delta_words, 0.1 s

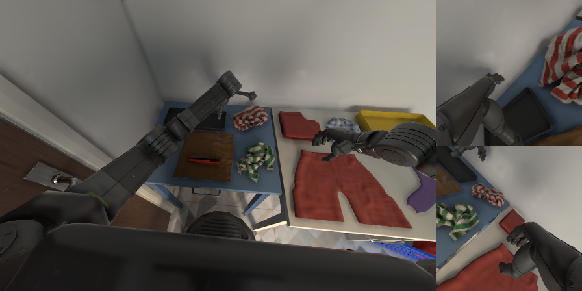R 369 454 272, 0 100 0, -9 0 100, 50, tips 15 14 124, 21 79 125, 4 79 125, -13 79 122, -27 82 110. L 7 496 549, -26 97 2, -9 0 -100, 96, tips 15 34 109, 21 -127 110, 4 -128 111, -13 -128 107, -30 -123 86. Base. Head 5 55. Camera 1377, 0 84 55, 100 1 0

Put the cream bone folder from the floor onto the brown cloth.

R right 0t500500500i500500500m500500500r500500500l500500500 L down 23 tipaway 0t500498502i500502502m500502502r500502502l501502502 B500500500
